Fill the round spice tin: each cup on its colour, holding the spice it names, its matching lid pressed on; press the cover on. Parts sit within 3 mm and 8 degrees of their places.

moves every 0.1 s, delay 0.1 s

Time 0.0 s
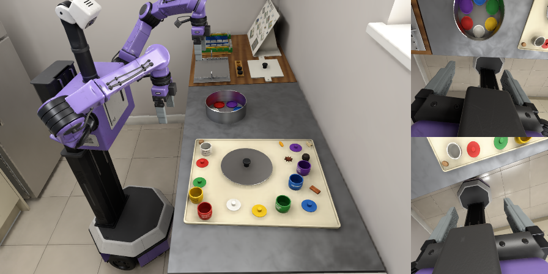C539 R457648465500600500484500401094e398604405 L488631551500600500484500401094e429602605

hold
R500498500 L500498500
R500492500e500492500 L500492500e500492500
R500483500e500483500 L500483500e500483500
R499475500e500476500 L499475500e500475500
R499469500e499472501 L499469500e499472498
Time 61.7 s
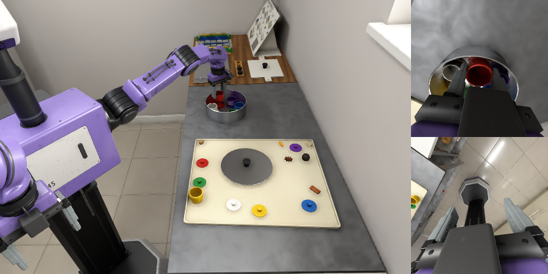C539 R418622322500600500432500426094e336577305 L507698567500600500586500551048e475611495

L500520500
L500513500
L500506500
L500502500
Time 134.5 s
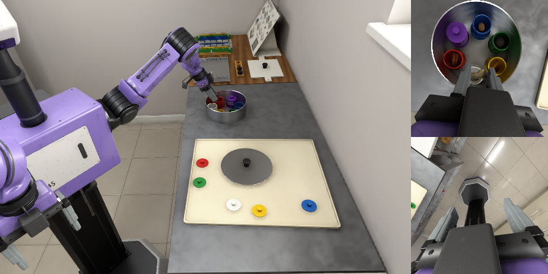C539 R418622323500600500432500426094e336578305 L501688552547588498498500400033e475591483

hold
hold
hold
L499513500
L500526500
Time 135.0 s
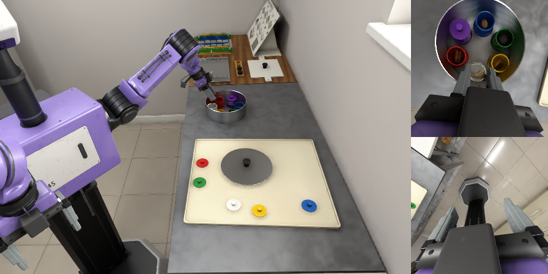C539 R418622322500600500432500426094e336577305 L500688553547588499497500400033e476593484

L500531500
L501525500
L500515500
hold
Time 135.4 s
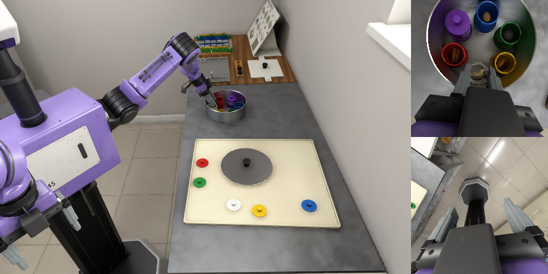C539 R418622323500600500432500426094e336577305 L500697553547588498497500400033e476597487

hold
hold
hold
L500500500500500500510
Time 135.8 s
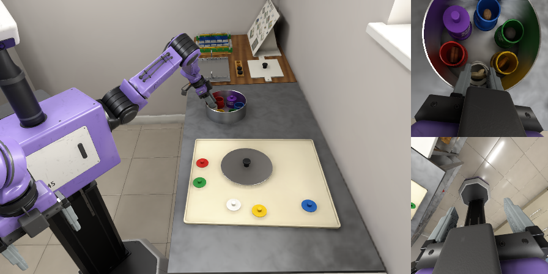C539 R418622322500600500432500426094e336577305 L500699553547588499498500400033e476598488

L500500500500500500507
hold
hold
L500496500
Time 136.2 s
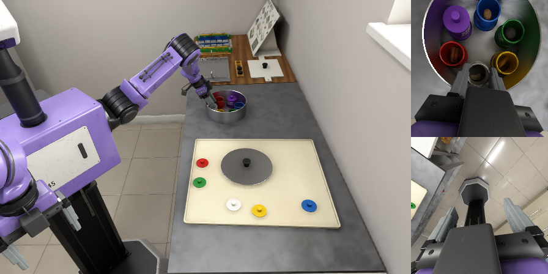C539 R418622322500600500432500426094e336577305 L500699553547588499498500400040e476598488

L500482500
L500467497
L504463481500500502500
L508470461500500503500e506472458
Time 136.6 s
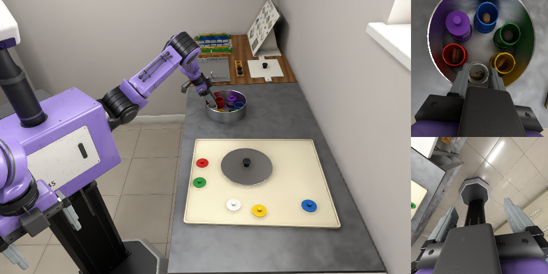C539 R418622323500600500432500426094e336577305 L500694553547588499498500400040e476595486

L513484444500500505500
L515496436500500506497
L516504433500500507500
L515506432500500507497
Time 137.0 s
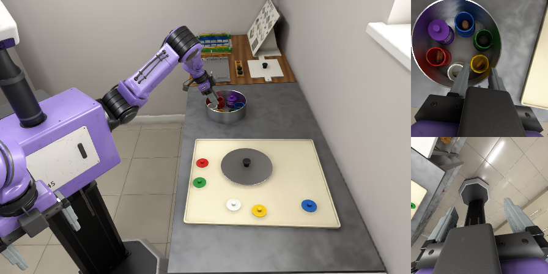C539 R418622322500600500432500426094e336577305 L504686536543590500498500400039e478586470

L515507432500500506497e501490445
L514506432499500506496e499494446
L514507432499500506500
L515507433499500507500
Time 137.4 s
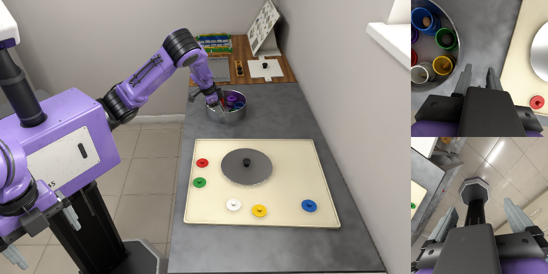C539 R418622323500600500432500426094e336577305 L510688512536593500499501400032e478581450

L515508433500500507500
L515507434500500506500e489503450
L514507433500500506500e487505451
L514507433499500506500e486507454
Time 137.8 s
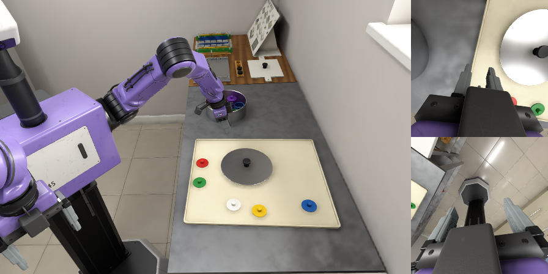C539 R418622322500600500432500426094e336577305 L515691488528596500499501400032e475581432

L515508433499501506500e485509457
L515508433499501506500e484511460
L515508433500500506500e483513462
L515507433500500506500e484514465
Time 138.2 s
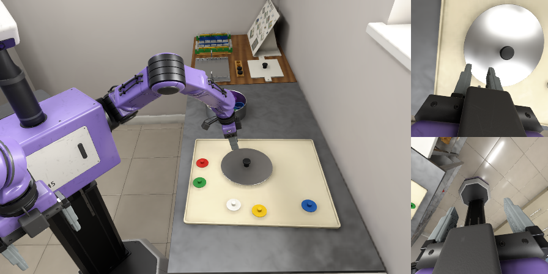C539 R418622322500600500432500426094e336577305 L520694465521598500499500400032e470584415

L515507433500500506500e485515469
L515507433499500506500e487517473
L515508434499500506500e489518476
L515507434499499506500e492519479
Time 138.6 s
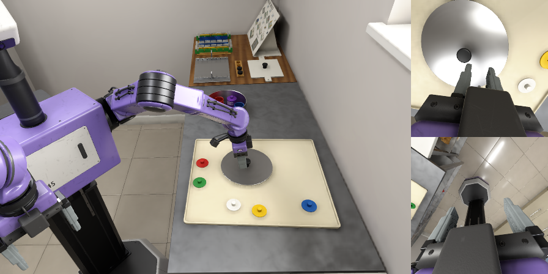C539 R418622322500600500432500426094e336577305 L526696441514599501499501400032e464589403

L514508434499499506500e497515487
L514508434500500506500e502513493
L514507438500500506500e504514495
L513505444500500505500e505517494
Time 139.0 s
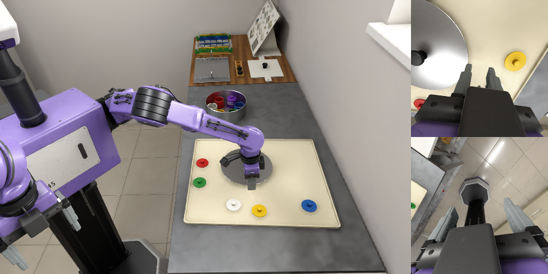C539 R418622322500600500432500426094e336578305 L531699417506600500499500400032e462595397

L510504457499500504500
L507503470
L503501484499500501500
hold
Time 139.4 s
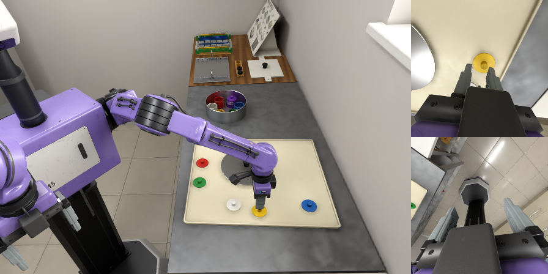C539 R418622322500600500432500426094e336577305 L535701400500600501499501400032e464601396

L500500499
hold
hold
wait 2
L500508500
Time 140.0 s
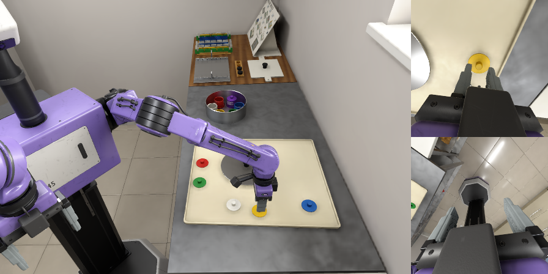C539 R418622322500600500432500426094e336577305 L535701399500600500499500400032e464601396

L500516500
L500519500
L501515500
L500509500
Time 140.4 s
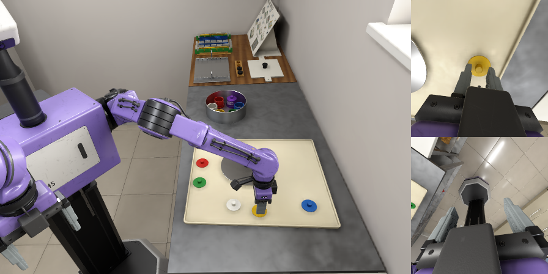C539 R418622322500600500432500426094e336577305 L535705398500600500499500400032e465604396

L500505500500500500468
hold
hold
L500501500
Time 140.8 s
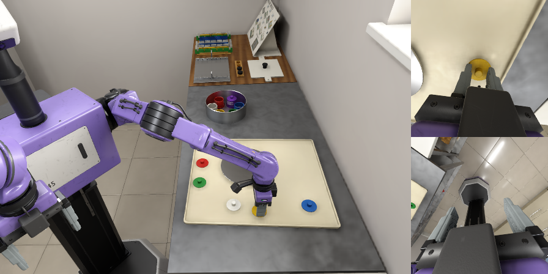C539 R418622322500600500432500426094e336577305 L535708399500600500499500400032e466605396

hold
hold
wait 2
L500485500
L499469502e490483500
